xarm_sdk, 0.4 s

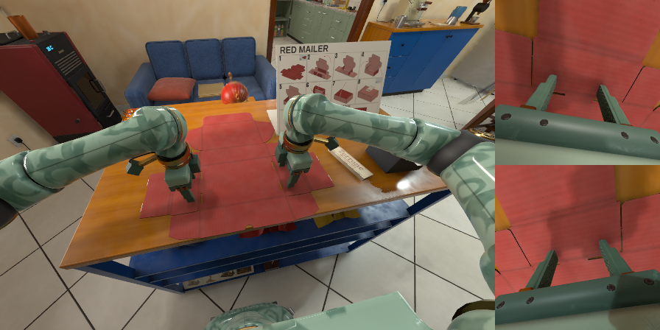R 469 -190 21, 6 0 -100, -100 0 -6, 68. L 474 93 21, 4 -1 -100, 100 0 4, 66. Base. Head -11 49. Camera 183 -15 417, 65 -13 -75, -19 -98 0
right.set_servo_cartesian([469.3, -190.0, 20.8, -176.7, 0.1, -90.2])
right.set_gripper_position(524)
left.set_servo_cartesian([474.3, 93.3, 20.8, 177.6, 0.4, 90.0])
left.set_gripper_position(509)
base.move(0.0, 0.0, 0.0)
head.move(-10.9, 48.7)

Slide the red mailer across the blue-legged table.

right.set_servo_cartesian([470.2, -190.1, 9.9, -176.7, 0.1, -90.7])
left.set_servo_cartesian([474.1, 94.2, 10.7, 177.6, 0.4, 90.0])
base.move(0.1, 0.1, 0.0)
